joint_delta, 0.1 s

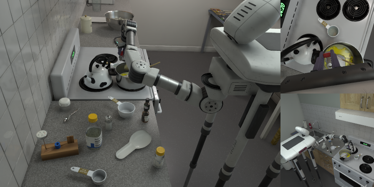R joints 13 101 78 76 94 84 -30, 650 -537 1127, 20 -35 -91, -87 -50 0, 21. Torso joints 678. Base. Camera 685 814 1781, -11 -80 -58, -99 8 7

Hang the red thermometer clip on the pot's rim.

R558500519452515489483494 B500500500
